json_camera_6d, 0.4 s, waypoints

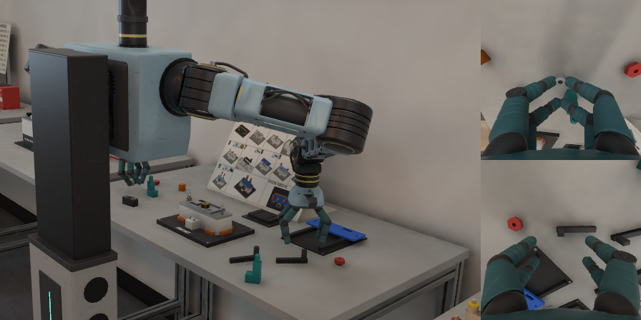R 157 189 1475, -3 97 24, -100 -1 -9, 70, tips 19 -43 131, 19 43 131, -19 43 131, -19 -43 131. L -340 68 1941, 14 98 14, 54 -19 82, 10, tips 19 12 130, 19 -14 130, -19 -6 128, -19 5 128. Base. Camera 1422, 4 -97 -25
{"right": {"position": [0.157, 0.189, 1.475], "rotation": [0.089, 0.246, -0.965, -0.995, -0.009, -0.095], "gripper": 0.070, "thumb": [0.019, -0.043, 0.131], "index": [0.019, 0.043, 0.131], "middle": [-0.019, 0.043, 0.131], "ring": [-0.019, -0.043, 0.131]}, "left": {"position": [-0.340, 0.068, 1.941], "rotation": [-0.833, 0.038, 0.553, 0.537, -0.192, 0.822], "gripper": 0.010, "thumb": [0.019, 0.012, 0.130], "index": [0.019, -0.014, 0.130], "middle": [-0.019, -0.006, 0.128], "ring": [-0.019, 0.005, 0.128]}, "base": [0.000, 0.000, 0.000]}

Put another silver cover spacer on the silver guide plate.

{"right": {"position": [0.157, 0.189, 1.475], "rotation": [0.088, 0.244, -0.966, -0.996, -0.008, -0.093], "gripper": 0.070, "thumb": [0.019, -0.044, 0.131], "index": [0.019, 0.044, 0.131], "middle": [-0.019, 0.044, 0.131], "ring": [-0.019, -0.044, 0.131]}, "left": {"position": [-0.316, 0.026, 1.923], "rotation": [-0.832, 0.044, 0.552, 0.537, -0.184, 0.823], "gripper": 0.000, "thumb": [0.019, 0.001, 0.125], "index": [0.019, 0.006, 0.120], "middle": [-0.019, 0.007, 0.121], "ring": [-0.019, -0.008, 0.121]}, "base": [0.000, 0.000, 0.000]}
